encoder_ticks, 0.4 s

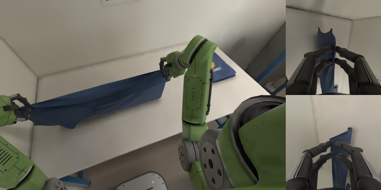R joints 18 -36 89 86 144 131 -60, 502 -285 340, 60 0 -80, -80 0 -60, 2, tips 18 -12 146, 18 6 143, -18 8 143, -18 -10 145. L joints 23 -19 70 97 135 147 -73, 500 312 340, 60 0 -80, 80 0 60, 0, tips 18 10 145, 18 -7 144, -18 -7 144, -18 9 145. Torso joints 753. Base. Head -20 54. Camera 101 -25 789, 55 -20 -81, -34 -94 0
2255,1643,3066,3026,3682,3539,1370,2,18,-12,146,18,6,143,-18,8,143,-18,-10,145,2311,1829,2847,3151,3584,3726,1223,0,18,10,145,18,-7,144,-18,-7,144,-18,9,145,753,0,0,2048,1820,2667

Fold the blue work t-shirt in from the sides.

2286,1640,3100,3102,3712,3562,1364,0,18,11,133,18,-21,126,-18,-20,126,-18,21,125,2343,1833,2905,3196,3605,3763,1214,0,18,-11,133,18,22,126,-18,21,126,-18,-23,125,753,0,0,2048,1819,2667
